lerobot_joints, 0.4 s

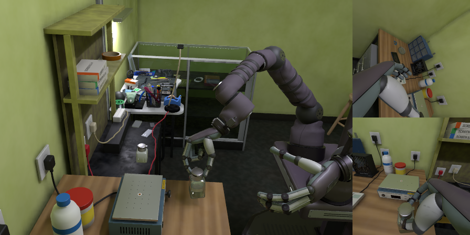R joints -31 46 19 75 116 -42 -82, 588 285 902, 10 51 -85, 98 -19 -1, 18, tips 16 15 140, 14 58 140, 7 37 66, -9 36 58, -23 36 52. L joints 35 -27 -8 119 56 27 21, 433 490 1063, 90 -41 -14, -33 -86 39, 114, tips 15 24 137, 21 -109 141, 4 -109 141, -13 -110 136, -28 -111 118. Torso joints 334. Camera 654 1088 1502, 1 -89 -46, -100 -3 4
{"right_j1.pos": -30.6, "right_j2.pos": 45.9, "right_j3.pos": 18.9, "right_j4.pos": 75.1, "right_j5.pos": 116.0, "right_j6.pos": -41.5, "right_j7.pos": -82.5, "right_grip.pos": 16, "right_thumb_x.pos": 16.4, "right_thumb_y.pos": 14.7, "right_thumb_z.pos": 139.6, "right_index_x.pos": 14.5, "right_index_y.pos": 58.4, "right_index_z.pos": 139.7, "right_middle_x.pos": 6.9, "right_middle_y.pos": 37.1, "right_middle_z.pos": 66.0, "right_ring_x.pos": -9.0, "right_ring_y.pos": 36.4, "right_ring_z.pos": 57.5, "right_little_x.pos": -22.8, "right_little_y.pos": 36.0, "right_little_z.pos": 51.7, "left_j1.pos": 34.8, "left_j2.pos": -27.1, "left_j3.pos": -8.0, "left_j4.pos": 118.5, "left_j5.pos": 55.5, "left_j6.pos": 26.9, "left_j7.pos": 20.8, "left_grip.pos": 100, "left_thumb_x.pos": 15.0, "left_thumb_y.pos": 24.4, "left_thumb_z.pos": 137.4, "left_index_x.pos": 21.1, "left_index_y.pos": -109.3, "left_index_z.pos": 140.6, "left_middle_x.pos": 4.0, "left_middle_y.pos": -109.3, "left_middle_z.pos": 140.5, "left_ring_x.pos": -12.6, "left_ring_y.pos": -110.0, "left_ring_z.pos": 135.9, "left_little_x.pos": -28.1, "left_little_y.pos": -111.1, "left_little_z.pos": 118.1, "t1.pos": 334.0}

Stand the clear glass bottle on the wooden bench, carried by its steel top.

{"right_j1.pos": -34.3, "right_j2.pos": 51.8, "right_j3.pos": 17.9, "right_j4.pos": 70.6, "right_j5.pos": 113.2, "right_j6.pos": -41.6, "right_j7.pos": -79.0, "right_grip.pos": 3, "right_thumb_x.pos": 17.3, "right_thumb_y.pos": 32.7, "right_thumb_z.pos": 136.5, "right_index_x.pos": 17.6, "right_index_y.pos": 42.0, "right_index_z.pos": 133.5, "right_middle_x.pos": 6.9, "right_middle_y.pos": 36.3, "right_middle_z.pos": 66.4, "right_ring_x.pos": -9.0, "right_ring_y.pos": 36.5, "right_ring_z.pos": 57.6, "right_little_x.pos": -22.8, "right_little_y.pos": 36.0, "right_little_z.pos": 51.8, "left_j1.pos": 34.7, "left_j2.pos": -27.1, "left_j3.pos": -8.1, "left_j4.pos": 118.6, "left_j5.pos": 55.6, "left_j6.pos": 27.0, "left_j7.pos": 20.7, "left_grip.pos": 100, "left_thumb_x.pos": 15.0, "left_thumb_y.pos": 24.4, "left_thumb_z.pos": 137.4, "left_index_x.pos": 21.1, "left_index_y.pos": -109.3, "left_index_z.pos": 140.6, "left_middle_x.pos": 4.0, "left_middle_y.pos": -109.3, "left_middle_z.pos": 140.5, "left_ring_x.pos": -12.6, "left_ring_y.pos": -110.0, "left_ring_z.pos": 135.9, "left_little_x.pos": -28.1, "left_little_y.pos": -111.1, "left_little_z.pos": 118.1, "t1.pos": 334.5}
